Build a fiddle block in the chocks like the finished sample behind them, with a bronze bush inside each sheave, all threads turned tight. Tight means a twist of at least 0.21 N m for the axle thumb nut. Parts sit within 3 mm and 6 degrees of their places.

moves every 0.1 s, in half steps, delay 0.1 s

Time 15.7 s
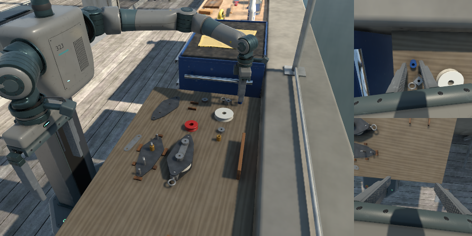C537 R430624354500600500469500405128e346545341 L572682516500600500490500400036e509603573

L499522501
hold
L499502501
L497498500499498499463
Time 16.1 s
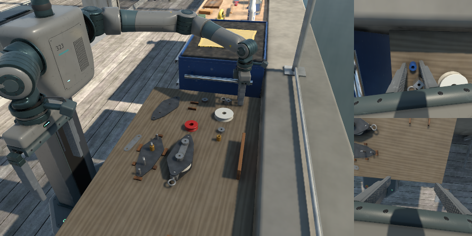C537 R430624354500600500469500405128e346545341 L572685516500600500490500400036e509604572

hold
hold
hold
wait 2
L497474503
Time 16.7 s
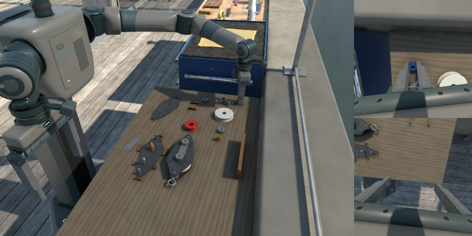C537 R430624354500600500469500405128e346545341 L572685516500600500491500400020e509604573

L496448499
L481420482
L457412461
L432428435
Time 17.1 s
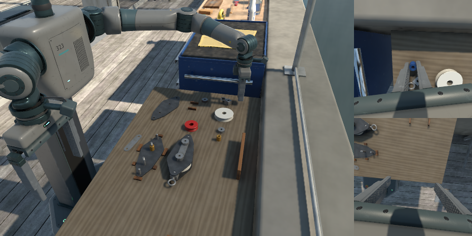C537 R430624354500600500469500405128e346545341 L571677515501600500491500400020e509599574

L413454418
L402480405
L398492401
L398496401
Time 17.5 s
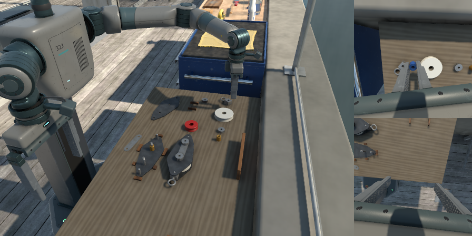C537 R430624354500600500469500405128e346545341 L557669501501600500491500400020e510597572

L398498401e510496447
L398498401
L398498401
L398498401
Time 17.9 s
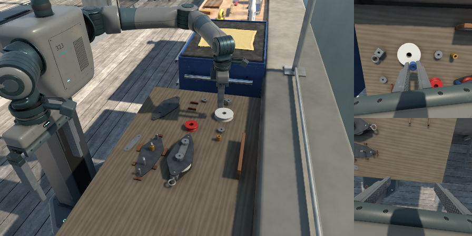C537 R430624354500600500469500405128e346545341 L540669484501600500491500400020e511596563

L398498401
L398498401
L398498401
L398498401
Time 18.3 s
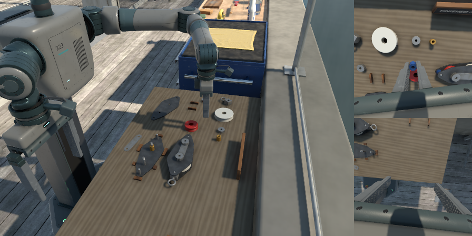C537 R430624354500600500469500405128e346545341 L523669467501600500491500400020e512597550

L399498403
L398498401
L398498401
L398498401
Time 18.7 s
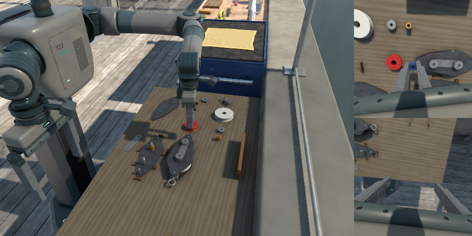C537 R430624354500600500469500405128e346545341 L506669450501600500491500400020e511597533

L399498403
L399498403
L399498403
L398498401
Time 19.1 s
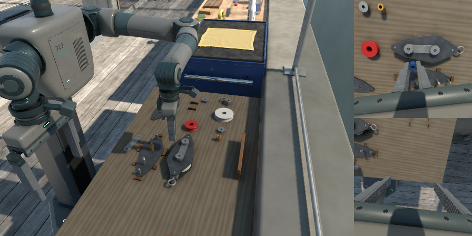C537 R430624354500600500469500405128e346545341 L489669433500600500491500400020e506598514

L398498401
L398502401
L404508407
L423524427
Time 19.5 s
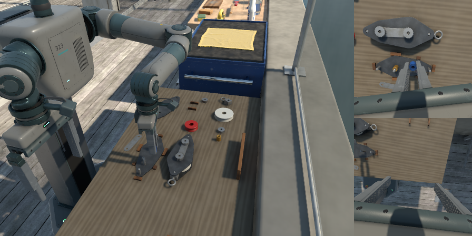C537 R430624354500600500469500405128e346545341 L472669416500600500491500400020e497599495

L448536453
L475532477
L488518492
hold
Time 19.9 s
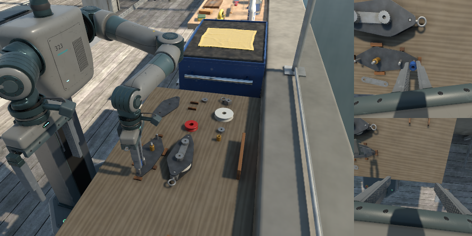C537 R430624354500600500469500405128e346544341 L464674408500600500491500400020e492602488

hold
hold
hold
L500502503
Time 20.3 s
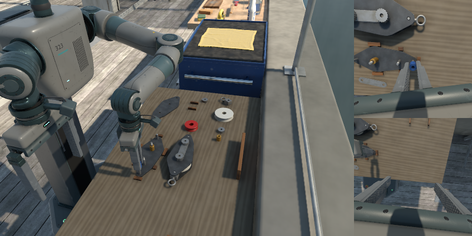C537 R430624354500600500469500405128e346544341 L463675407500600500491500400020e492602488

L499508504501502501500
L499514504
L497520503
L499528501
